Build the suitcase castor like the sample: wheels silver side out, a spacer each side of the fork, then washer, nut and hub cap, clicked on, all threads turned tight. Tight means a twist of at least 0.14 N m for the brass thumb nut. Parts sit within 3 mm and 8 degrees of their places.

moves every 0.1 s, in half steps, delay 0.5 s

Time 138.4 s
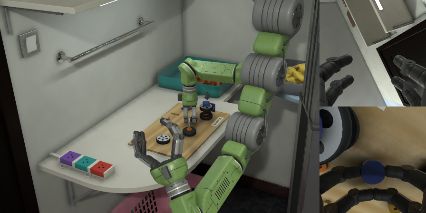C526 R524728674500600500500500400026t518480631i518522630m482505630r482495630e592655642 L490636492465427558411545502061t519539647i518461647m482461647r482539647e555650511

R502510501502498501500
Ri500475486
hold
hold
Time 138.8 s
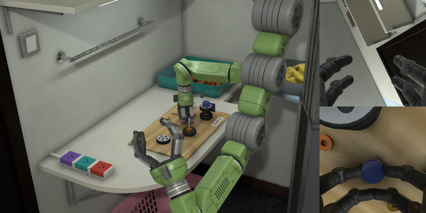C526 R520729676500600500517500401026t518480631i518522630m482505630r482495630e589655643 L490636492464427558411545502061t519539647i518461647m482461647r482539647e556650511

Rt500510495i500486494m500487492r500513492
R504502501t500499500i500499500m500499500r500501500
Ri500500501m500501500r500499500
R504498501499500502500t500498500i500501501r500499500
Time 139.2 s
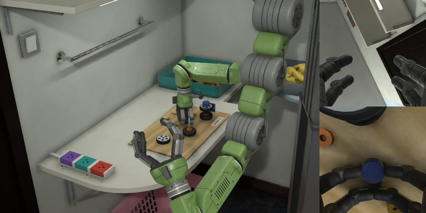C526 R520731676500600501521500402026t518480631i518522630m482505630r482495630e588655644 L490636492465427558411545502061t519539647i518461647m482461647r482539647e556650511

R504484501499494502500i500502500m500501499r500499499
R503470502502488501500t500498499i500502499m500502499r500498499
R503454502506472505500t500493500i500508499m500512499r500488499
R503446502509456507500t500490499i500513506m500521500r500479500
